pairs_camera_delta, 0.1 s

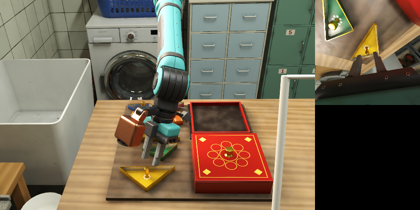R -19 152 918, -25 93 27, 70 36 -62, 33. Camera 705, -3 -84 -54

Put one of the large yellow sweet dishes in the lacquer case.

position x=-6 y=+15 z=+2
